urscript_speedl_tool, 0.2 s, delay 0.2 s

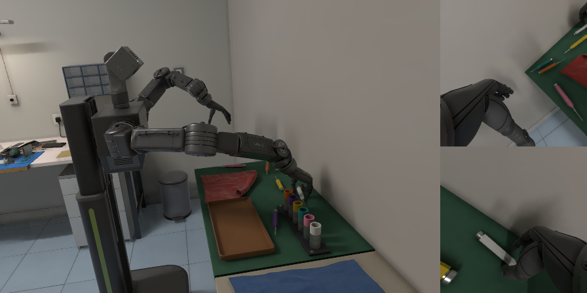R 263 544 999, 0 100 0, 100 0 -6, 18, tips 13 18 104, 13 61 105, 5 37 62, -8 34 55, -18 33 49. L -31 370 1432, 0 100 0, -99 0 -15, 81, tips 13 10 103, 18 -89 104, 3 -90 105, -11 -90 102, -24 -88 86. Base. Camera 564, -2 32 95, 100 7 0

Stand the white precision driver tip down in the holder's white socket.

speedl(in_tool([0.095, 0.003, -0.015, 0.00, 0.00, 0.00]), a=5) # right
rq_move(199) # right
set_thumb([0.000, 0.000, 0.000]) # right
set_index([0.000, 0.000, 0.000]) # right
set_middle([0.000, 0.000, 0.000]) # right
set_ring([0.000, 0.000, 0.000]) # right
set_little([0.000, 0.000, 0.000]) # right
speedl(in_tool([0.000, 0.000, 0.000, 0.00, 0.00, 0.00]), a=5) # left
rq_move(0) # left
set_thumb([0.000, 0.000, 0.000]) # left
set_index([0.000, 0.000, 0.000]) # left
set_middle([0.000, 0.000, 0.000]) # left
set_ring([0.000, 0.000, 0.000]) # left
set_little([0.000, 0.000, 0.000]) # left
set_base([0.000, 0.000, 0.00])
